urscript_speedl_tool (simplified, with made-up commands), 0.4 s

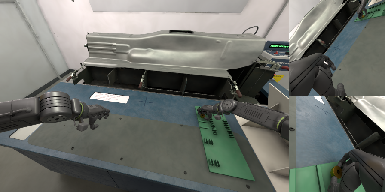R 380 567 458, 0 100 0, -49 0 87, 12, tips 14 21 90, 15 56 92, 6 36 57, -8 34 51, -17 33 47. L -185 394 287, -1 100 0, -50 -1 -87, 22, tips 14 -15 91, 14 -64 91, 5 -37 63, -8 -34 55, -18 -33 50. Base. Head 0 40. Camera 1330, 0 65 76, 100 0 0

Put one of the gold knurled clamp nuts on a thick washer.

right: speedl(in_tool([0.000, 0.000, -0.034, 0.00, 0.00, 0.00]), a=5)
right: rq_move(255)
right: set_thumb([0.000, 0.000, 0.000])
right: set_index([0.000, 0.000, 0.000])
right: set_middle([0.000, 0.000, -0.004])
right: set_ring([-0.001, 0.000, -0.005])
right: set_little([-0.002, 0.000, -0.007])
left: speedl(in_tool([-0.001, -0.001, -0.001, 0.00, 0.00, 0.00]), a=5)
left: rq_move(184)
left: set_thumb([0.000, 0.000, 0.000])
left: set_index([0.000, 0.000, 0.000])
left: set_middle([0.000, 0.000, 0.000])
left: set_ring([0.000, 0.000, 0.000])
left: set_little([0.000, 0.000, 0.000])
set_base([0.000, 0.000, 0.000])
set_head([0.00, 0.00])
